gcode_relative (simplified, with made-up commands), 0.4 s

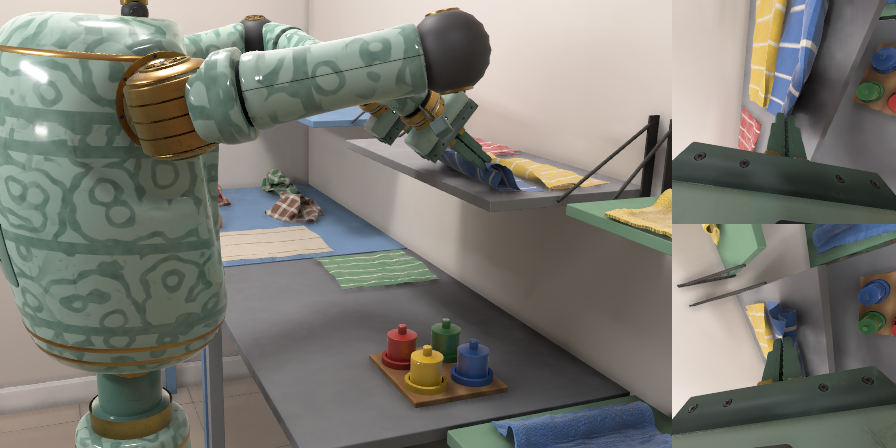R 554 -104 1188, 78 -5 -63, -62 6 -78, 2. L 565 65 1189, 78 -7 -62, -62 4 -79, 2. Base. Camera -145 -1124 1408, 39 88 -26, 92 -40 1

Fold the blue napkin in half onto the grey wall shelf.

T1 G91 G1 X-12.1 Y0.6 Z-18.9 A0.2 B2.9 C0.1 S0.0
T2 G91 G1 X-12.5 Y1.2 Z-19.0 A0.1 B3.1 C-0.1 S0.5
